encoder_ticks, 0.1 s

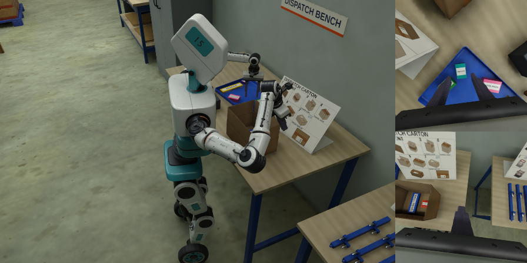R joints 112 61 -70 116 101 -101 44, 431 -246 1201, 40 11 -91, 26 -97 0, 0. L joints 92 65 -92 91 91 -90 -80, 478 398 960, 0 0 -100, -96 27 0, 61. Torso joints 390. Base. Camera -69 -1260 2074, 8 77 -64, 99 -13 -3
3326,2739,1247,3371,3196,896,2546,0,3092,2786,1006,3085,3081,1024,1143,61,390,0,0,2048

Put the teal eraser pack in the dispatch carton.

3326,2738,1246,3370,3196,895,2547,1,3068,2785,1002,3088,3070,1051,1147,61,390,0,0,2048
